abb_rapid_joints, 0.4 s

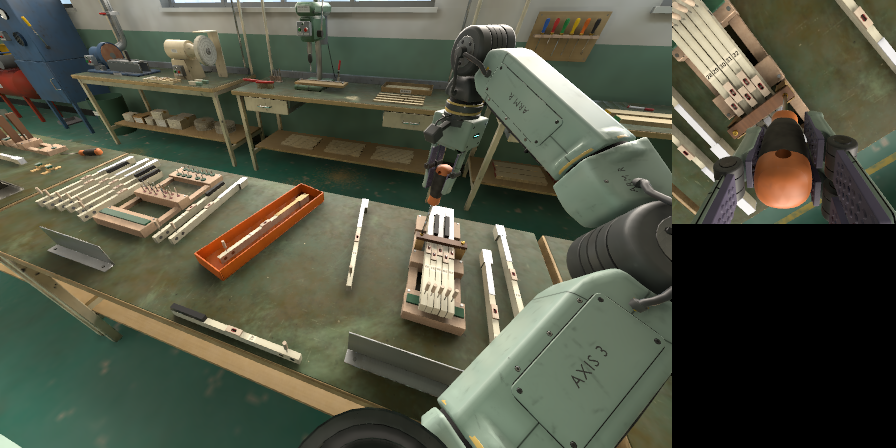R joints 44 110 -73 76 -74 110 -105, 775 -26 242, 0 0 -100, 60 80 0, 31. Torso joints 601. Base. Camera 235 29 539, 71 26 -66, 34 -94 0
MoveAbsJ [43.7,110.0,-72.9,75.9,-73.6,110.4,-105.1], vmax, fine, tool0;
g_MoveTo 30.8;
Set_torso [601.3];
Set_base [0.0,0.0,0.0];

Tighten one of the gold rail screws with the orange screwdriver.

MoveAbsJ [45.0,113.6,-77.5,76.4,-68.9,106.6,-50.4], vmax, fine, tool0;
g_MoveTo 21.4;
